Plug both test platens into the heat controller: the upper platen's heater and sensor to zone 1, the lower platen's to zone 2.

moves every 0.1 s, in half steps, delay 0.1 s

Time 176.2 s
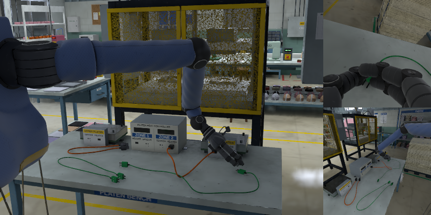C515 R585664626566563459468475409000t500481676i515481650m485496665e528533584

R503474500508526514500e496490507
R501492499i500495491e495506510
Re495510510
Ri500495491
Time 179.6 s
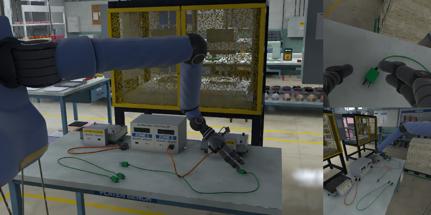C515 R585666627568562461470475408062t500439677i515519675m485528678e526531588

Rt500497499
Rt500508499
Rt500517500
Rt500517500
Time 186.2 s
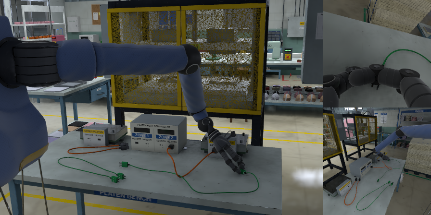C515 R588673629557564449458469414000t500482669i515475626m485528678e521542596

hold
hold
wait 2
R499498499
R500500497497502500500
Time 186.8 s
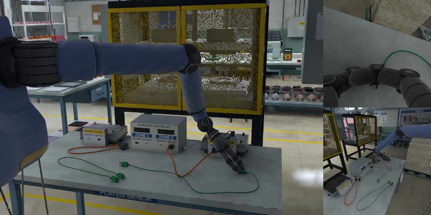C515 R587673629557565450463465414000t500482669i515475626m485528678e521541596

R500500497
R499500499
R499500499t500500499
R497496497t500500497
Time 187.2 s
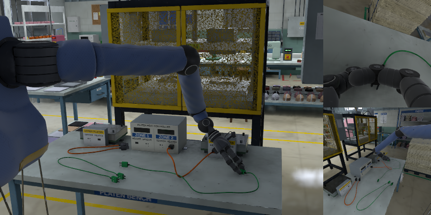C515 R588674629557564448463464415000t500482668i515475626m485528678e520543597

Rt500497498
Rt500497498
Rt500500501
Rt500503500
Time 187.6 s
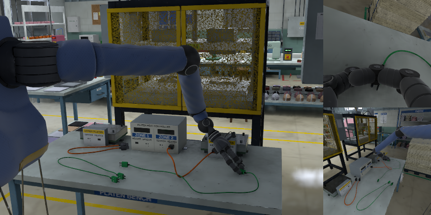C515 R588674628557564448463464414000t500481666i515475626m485528678e520543597

Rt500506499
Rt500508499m500496500
Rt500516497m500484496
Rt500517495m500482494
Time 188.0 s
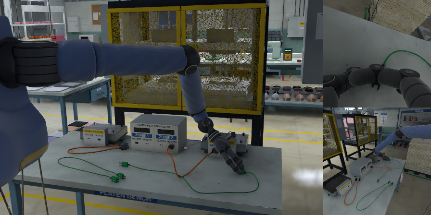C515 R588674629557564448463464414000t500486666i515475626m485528678e520543597

Rt500519492
Rt500520489
Rt500520489
Rt500520489
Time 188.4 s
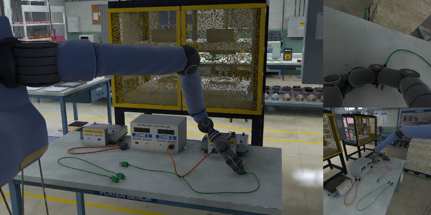C515 R588674629557564448463464414000t500494666i515475626m485533679e520543597

Rt500520488
hold
hold
R496484498
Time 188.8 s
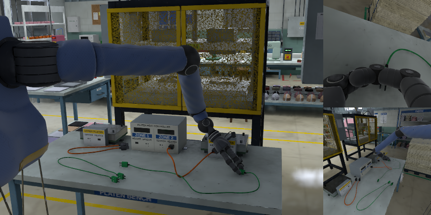C515 R588674629557564448463464414000t500498666i515476626m485537679e520543597

R496472498
R497458500
R497450497501502501500
R500444497503512506500
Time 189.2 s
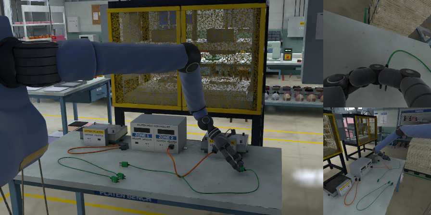C515 R588670629557564449463464414000t500498665i515476626m485537679e521539595

R504446496508522512500
R506462497511534517500
R507476493515540522500e488498519
R509484495521544522500e493508513
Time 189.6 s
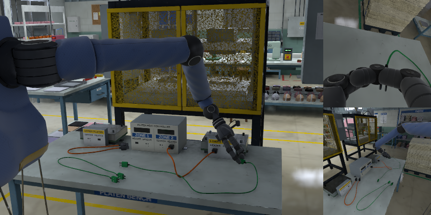C515 R588661628548569446456466417000t500499665i515476626m485537679e523533593

R510486493522546520500e497518503
R509488489523548519500e502528496
R507490490526546516500e513532485
R510482490529546514500e519520468
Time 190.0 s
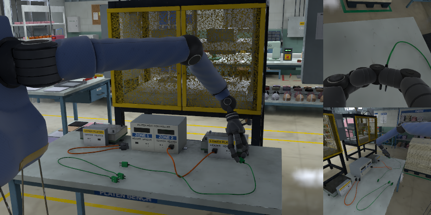C515 R590659627515583447434469432000t500499665i515476626m485537679e523533593

R509486486529548514500e522518460
R506494483529548511500
R505494485531546507500
R506486486532546502500
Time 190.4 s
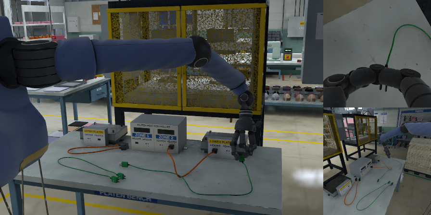C515 R591658626492593464416474452000t500499665i515476626m485537679e530534581

R505490482531548501500
R503490486531548498500e540500374
R502490487531546495500e537500364
R499492490531546492500
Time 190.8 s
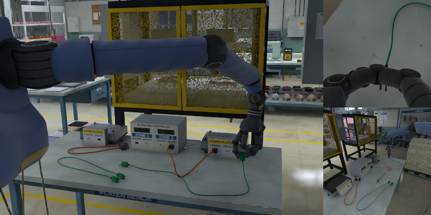C515 R593657624484598489404482477000t500499665i515476626m485537679e540531554

R498494489531546490500
R498494489532548484500
R496496490532552478500
R493496493532554475500
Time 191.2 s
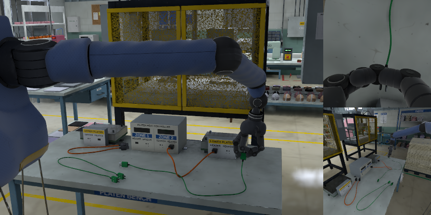C515 R594656623492599514401491507000t500499665i515476626m485537679e545532522

R492496494529556473500
R490498495526556470500
R489498497525556468500
R489498497522556465500
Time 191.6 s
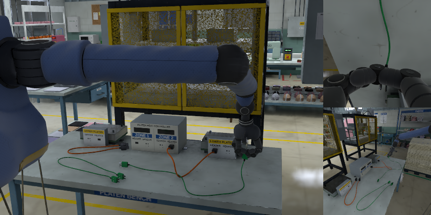C515 R594657622520593530411505545000t500499665i515476626m485537679e544536499

R489500497520558462500
R489502500515558461500
R489502500511556462500e512502582
R492502500507552463500e509504612
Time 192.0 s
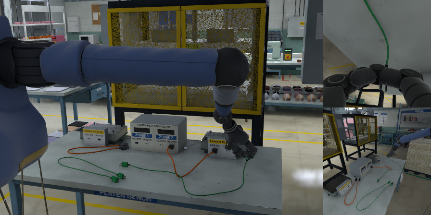C515 R594657622554580526439516577000t500499665i515476626m485537679e544538499

R494498503505548465500
R493506501502544468500
R494512503499540470500
R493520501498532474500
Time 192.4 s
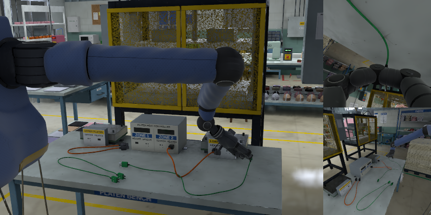C515 R594658621576564507473522594000t500499665i515476626m485537679e545540521

R494528503
R494528500499508493500
R494516497
hold
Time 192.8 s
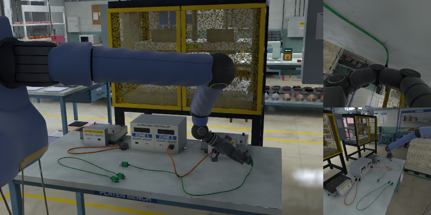C515 R594664621583556495489525596000t500499665i515476626m485537679e543546539

hold
R497496500
R497500500
R496504498
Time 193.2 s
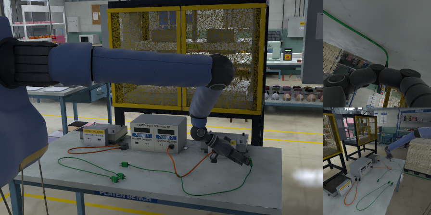C515 R593665621583555495489525596000t500499665i515476626m485537679e542547541

R494506500
R494506500
R492506500
R490506501
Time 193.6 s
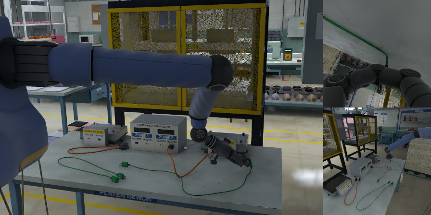C515 R593667621583555495489525596000t500499665i515476626m485537679e542548542

R489506502
R487506501
R487504501
R489504500
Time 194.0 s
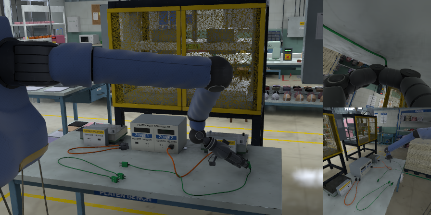C515 R591669622583555495489525596000t500499665i515476626m485537679e542549544

R489504500
R489504500
R489504500
R489504500
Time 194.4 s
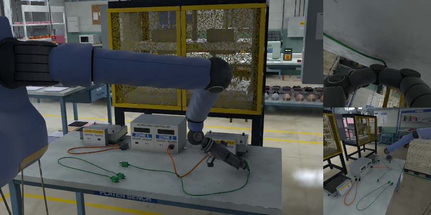C515 R589670622583555495489525596000t500499665i515476626m485537679e541550545

R489504500e494502517
R492502500e495502513
hold
R496496498
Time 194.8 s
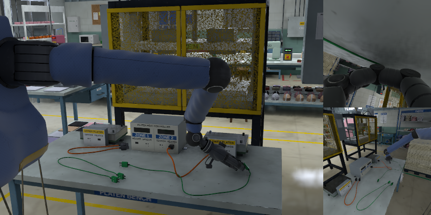C515 R588672623583555495489525596000t500499665i515476626m485537679e541550547

hold
hold
hold
hold
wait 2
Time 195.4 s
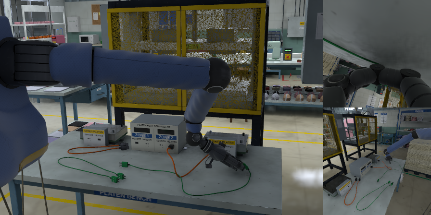C515 R588672623583555495489525596000t500499665i515476626m485537679e541550547

R494496500
R490498501
R489500502
R487502501
hold
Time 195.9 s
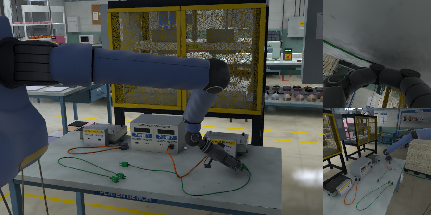C515 R587672623583555495489525596000t500499665i515476626m485537679e541551548

R493498498
hold
hold
hold
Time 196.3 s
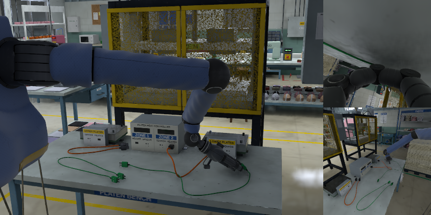C515 R586673623583555495489525596000t500499665i515476626m485537679e540551548

hold
Rt500493501m500510500
Rt500488502m500515500
Rt500489500m500514499
Rt500489501m500513499
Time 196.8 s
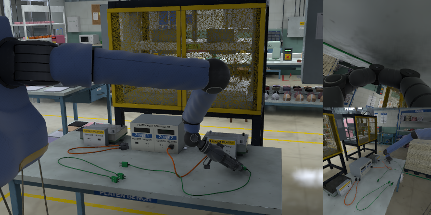C515 R586673623583555495489525596000t500492666i515475626m485546679e540551548

Rt500486502m500502499
Rt500489503m500498500
Rt500493502m500496500
hold
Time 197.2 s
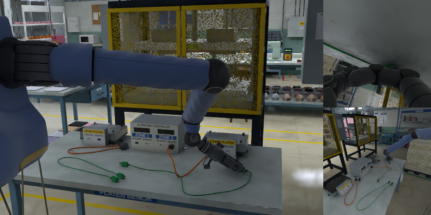C515 R586673623583555495489525596012t500478668i515475626m485551679e540551548

Rt500500501
Rt500501500
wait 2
R487492501500500506500
R477486505501500510500
R470482506501500513500
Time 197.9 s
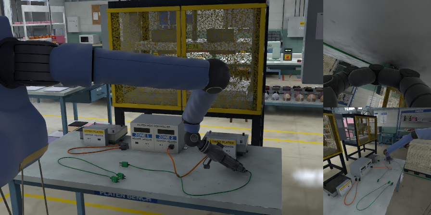C515 R585673623582557495489525596011t500478668i515475626m485549679e541551548

R470478506501500516500
R476464506501500524500
R484452504499500528500
R490462501501500521500
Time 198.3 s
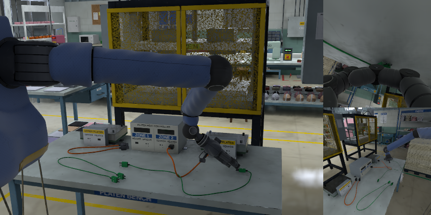C515 R580669625575566495486523596011t500478668i515475626m485549679e542547543

hold
hold
hold
R493468501501500516500t500468509i500516528m500496500e502482479
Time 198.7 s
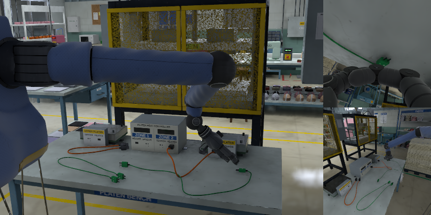C515 R578665625568573496484521596011t500478668i515475626m485549679e543544538

R489442500502500528500t500456508i500553552m500488499e508466454
R490436498505500531500i500552547
R490452498502500526500t500478500m500488500
R493472501501500516500t500489499m500488500
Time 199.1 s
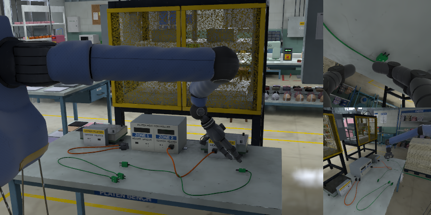C515 R577657626557582497481517597063t500441677i515512672m485540678e544539531

Rt500496499
Rt500508499m500495500
Rt500517500m500497500
Rt500518500
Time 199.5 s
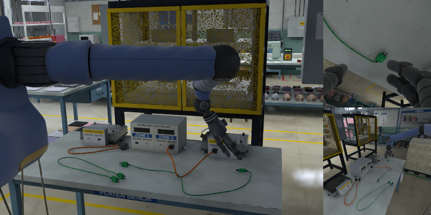C515 R576654626551586497480515597073t500433676i515528678m485529678e544538529

R497494497t500514500m500499500
R499494496t500512500
Rt500512500
Rt500512500
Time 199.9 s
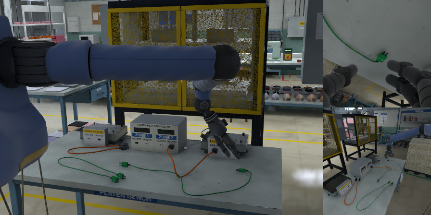C515 R576654626551586497480515597055t500451676i515528678m485528678e544538528

Rt500512500
Rt500501500i500499500m500499500
Rt500505499i500495499m500494499
Rt500504500i500500501m500500501
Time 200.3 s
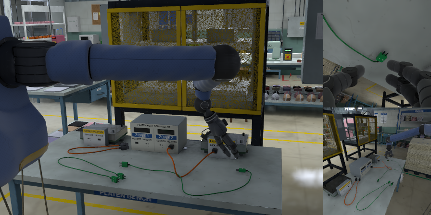C515 R576654626551586497480515597041t500465677i515528678m485528678e544538528

R497496497501494501500t500505500m500501500
R500498497501484504500t500504500
R504500496500468506500t500502500i500501500
R507502496501456507500
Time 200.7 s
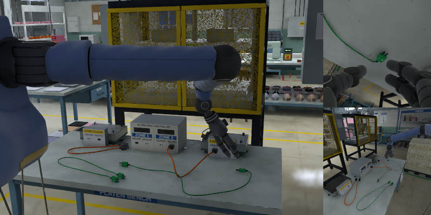C515 R577654626550587500475515596036t500469676i515527679m485527678e545538525

R510502493501448510500
R510502493500442511500
R511504495500438511500
R513504496500438511500
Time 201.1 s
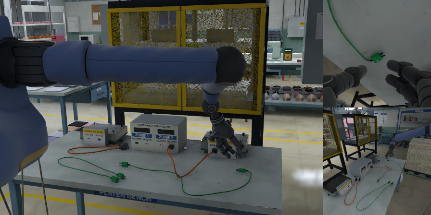C515 R579655626541590515442513581035t500470676i515528678m485528678e545538510

R514502498498438513500
R513502499497438511500
R513502499495440510500
R513504499495440510500
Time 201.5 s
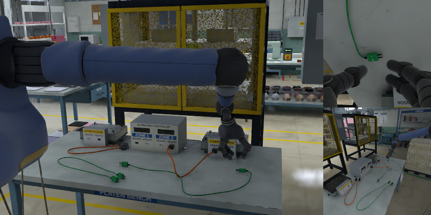C515 R581657626524593527413509548035t500470676i515528678m485528678e544538500

R513504499493440510500e504494524
R511504498491440508500
R513500502491440505500
R511504500490440504500
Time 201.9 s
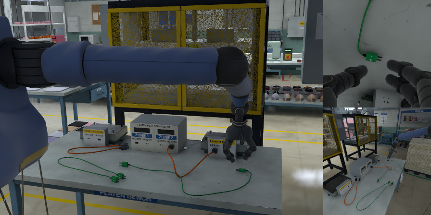C515 R584659626505596529400504506035t500470676i515528678m485528678e544537504

R511504500489440502500
R511502500489440502500
R510502502489440502500
R508502503489440500500e499492598
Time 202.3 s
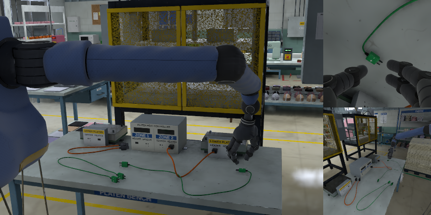C515 R586660626493597522405500468035t500470676i515528678m485528678e545537516

R510504502487442498500
R510502502487442495500
R507504502487440495500
R507504502489440494500
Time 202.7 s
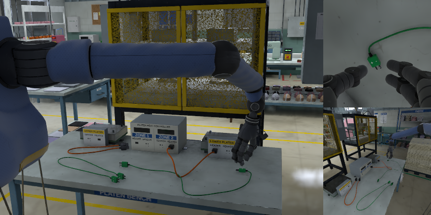C515 R589662626485599508431495427035t500470676i515528678m485528678e544535533

R507504502490442493500
R506504500490446493500
R504502499490454493500
R503500500493466493500
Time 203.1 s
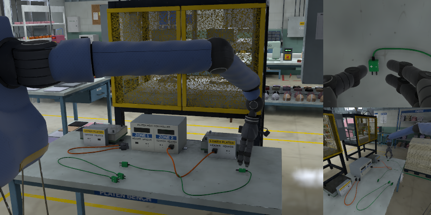C515 R591663626488599495467492406035t500470676i515528678m485528678e542533546

R501500499496478496500
R500498497499490499500
hold
R496496498
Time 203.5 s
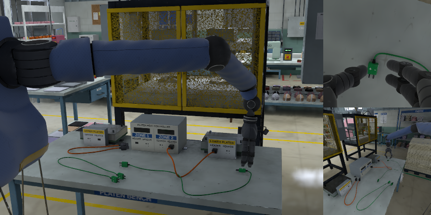C515 R593664626492599491484489402035t500470676i515528678m485528678e541532551

hold
hold
hold
R496498498
Re494504520
